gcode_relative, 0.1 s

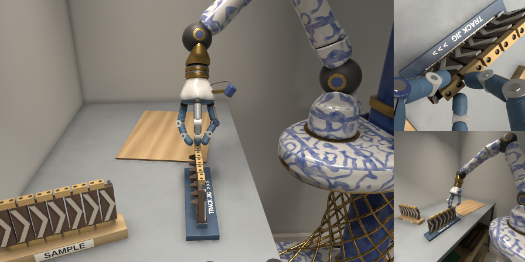R 498 89 981, 11 43 -89, 94 24 23, 21, tips 0 -20 146, 13 8 145, -17 11 147. Base. Camera 678 843 1375, -21 -88 -43, -97 24 -1

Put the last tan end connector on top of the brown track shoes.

G91 G1 X0.0 Y0.0 Z0.0 A0.0 B0.0 C0.0 S25.0
M100 (thumb) 0.0 -0.9 0.0
M100 (middle) -1.1 -0.2 0.0
